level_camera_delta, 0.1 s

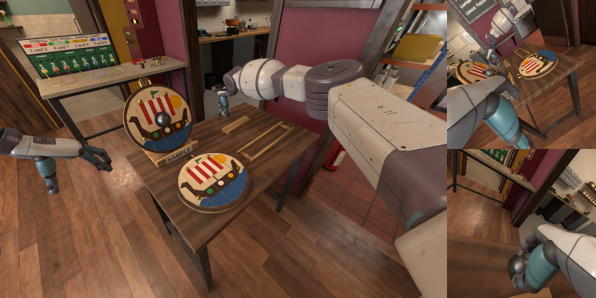R 3 484 899, 1 100 1, -27 -1 96, 42, tips 21 26 153, 30 87 155, 6 89 154. L -439 412 345, 0 100 0, -77 0 -64, 119, tips 21 14 152, 30 -130 154, 6 -130 154. Base. Head -23 41. Camera 1383, 0 65 76, 100 0 0

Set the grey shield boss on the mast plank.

R497499459499459501485t502520496i500485497m500496499 L500500500500500500500t500500500i500500500m500500500 B500500500 E500500
